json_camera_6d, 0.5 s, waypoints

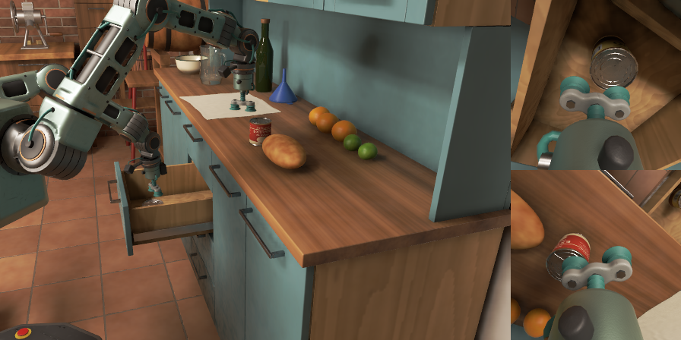R -36 -173 1295, -1 92 38, -94 -14 30, 40. L -346 76 1566, 5 90 43, -56 -33 76, 40. Camera 1319, 2 -92 -39
{"right": {"position": [-0.036, -0.173, 1.295], "rotation": [-0.328, 0.357, -0.875, -0.945, -0.137, 0.298], "gripper": 0.040}, "left": {"position": [-0.346, 0.076, 1.566], "rotation": [-0.825, 0.280, -0.491, -0.563, -0.330, 0.757], "gripper": 0.040}}

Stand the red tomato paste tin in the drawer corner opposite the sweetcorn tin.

{"right": {"position": [0.027, -0.167, 1.292], "rotation": [-0.269, 0.365, -0.891, -0.963, -0.104, 0.248], "gripper": 0.040}, "left": {"position": [-0.346, 0.102, 1.577], "rotation": [-0.817, 0.284, -0.501, -0.574, -0.329, 0.750], "gripper": 0.040}}
